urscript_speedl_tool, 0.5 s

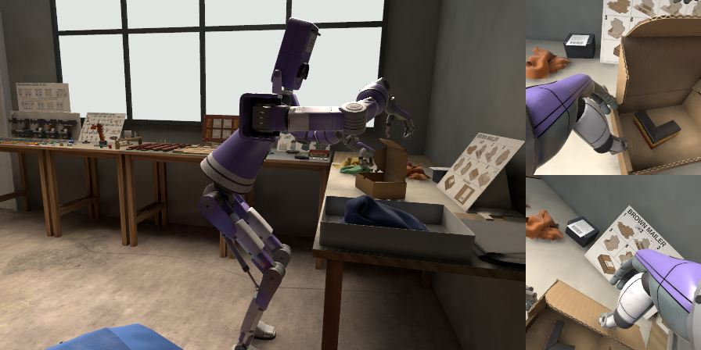R 577 117 1481, 0 100 0, 100 0 6, 52, tips 15 13 124, 21 81 125, 4 80 125, -12 81 122. L 507 278 1587, 3 83 -56, -99 -7 -16, 50, tips 15 -14 124, 23 -79 126, 6 -80 125, -10 -41 66. Base. Camera 1165, 0 20 98, 100 -2 0

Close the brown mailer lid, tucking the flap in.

speedl(in_tool([0.001, -0.082, 0.066, 0.00, 0.00, -0.02]), a=5) # right
rq_move(116) # right
set_thumb([0.000, 0.000, 0.000]) # right
set_index([0.000, 0.000, 0.000]) # right
set_middle([0.000, 0.000, 0.000]) # right
set_ring([0.000, 0.000, 0.000]) # right
speedl(in_tool([-0.015, -0.001, 0.024, 0.00, 0.00, 0.00]), a=5) # left
rq_move(121) # left
set_thumb([0.000, 0.000, 0.000]) # left
set_index([0.000, 0.000, 0.000]) # left
set_middle([0.000, 0.000, 0.000]) # left
set_ring([0.000, 0.000, 0.000]) # left
set_base([0.000, 0.000, 0.000])
